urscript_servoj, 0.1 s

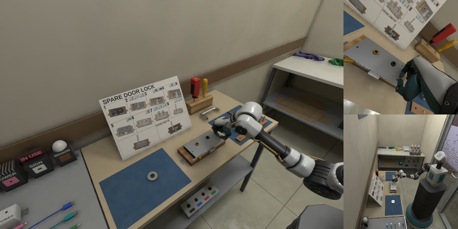R joints 12 23 109 13 -83 21, 486 -351 858, -2 3 -100, 97 -26 -3, 0, tips 17 35 106, 19 54 108, 6 45 64, -10 42 57, -22 41 52. Torso joints 338. Base. Camera 288 238 1452, 51 -60 -61, -77 -63 -3
servoj([0.2029, 0.3992, 1.9004, 0.2321, -1.4497, 0.3737])
rq_move(255)
set_thumb([0.017, 0.035, 0.106])
set_index([0.019, 0.054, 0.108])
set_middle([0.006, 0.045, 0.064])
set_ring([-0.010, 0.042, 0.057])
set_little([-0.022, 0.041, 0.052])
set_torso([0.338])
set_base([0.000, 0.000, 0.0000])

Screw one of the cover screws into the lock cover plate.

servoj([0.2016, 0.3855, 1.8922, 0.2085, -1.4431, 0.3719])
set_thumb([0.018, 0.038, 0.104])
set_index([0.019, 0.050, 0.105])
set_ring([-0.011, 0.042, 0.057])
set_little([-0.021, 0.040, 0.053])
set_base([0.000, 0.000, -0.0001])
